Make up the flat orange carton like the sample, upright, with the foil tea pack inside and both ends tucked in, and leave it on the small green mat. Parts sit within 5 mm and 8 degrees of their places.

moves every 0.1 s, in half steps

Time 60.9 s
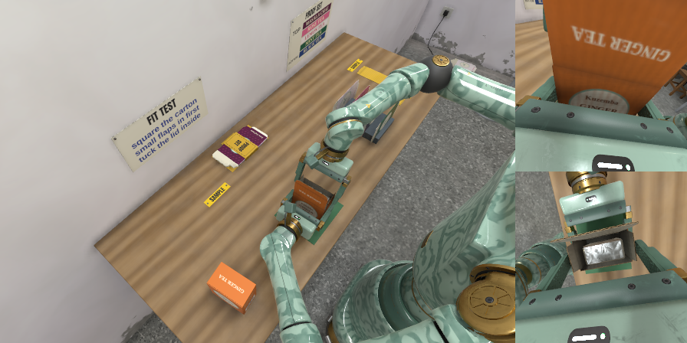C557 R540677353482595475419500559110e612620406 L543692359559517579580500440103e531665247

R500498500500500500460
R502498498500500500460
R502498500500500500484
hold
hold
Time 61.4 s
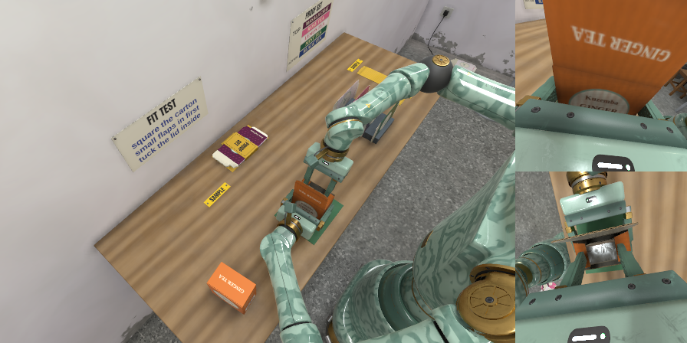C557 R540677353482595475419500559054e612620406 L544692359559518579580500440103e531665247

hold
R502512502505502497500
R503524503509502494500
R503524503509500494500
R503518503505498497506
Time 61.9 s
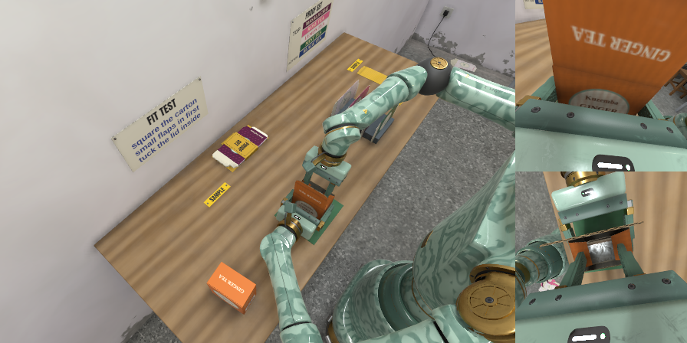C557 R541681354485597480420500559055e610620404 L544692359559518579580500440103e531665247

R504510501
R506506499
hold
R503502497
hold
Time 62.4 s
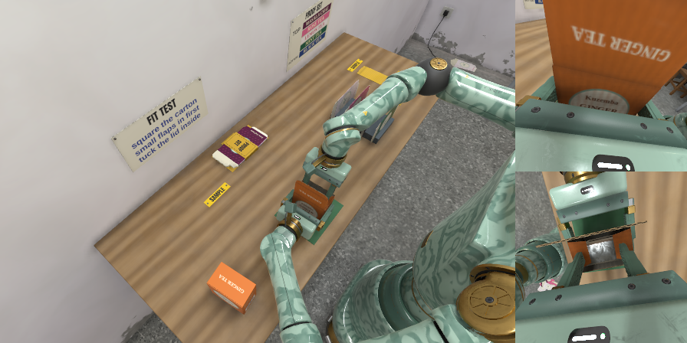C557 R541682354485597480419500559060e610620404 L544692359559518579580500440103e531665247

hold
hold
hold
hold
hold
